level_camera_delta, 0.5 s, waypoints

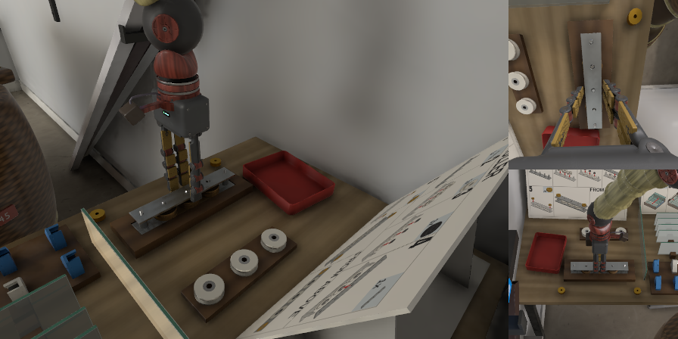R -110 358 472, -1 100 0, -71 0 70, 42. Camera 418, 3 56 83, 100 -5 0

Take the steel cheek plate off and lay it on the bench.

R500500500500500500483
